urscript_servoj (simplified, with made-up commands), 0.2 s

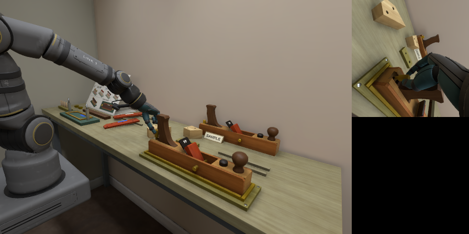R joints -33 -20 -47 133 -55 26 17, 410 -154 99, 0 -41 -91, 100 0 0, 2, tips 13 30 104, 13 53 105, 5 38 53. Torso joints 501. Base. Camera -36 -632 335, 73 63 -27, 66 -75 3
servoj([-0.5709, -0.3430, -0.8233, 2.3269, -0.9546, 0.4511, 0.2890])
rq_move(248)
set_thumb([0.013, 0.030, 0.104])
set_index([0.013, 0.053, 0.105])
set_middle([0.005, 0.038, 0.053])
set_torso([0.501])
set_base([0.000, 0.000, 0.0000])

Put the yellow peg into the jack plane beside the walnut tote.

servoj([-0.5634, -0.3435, -0.8203, 2.3319, -0.9640, 0.4420, 0.2970])
rq_move(255)
set_thumb([0.014, 0.041, 0.100])
set_index([0.015, 0.042, 0.101])
set_middle([0.005, 0.037, 0.054])
set_base([0.000, 0.000, -0.0003])
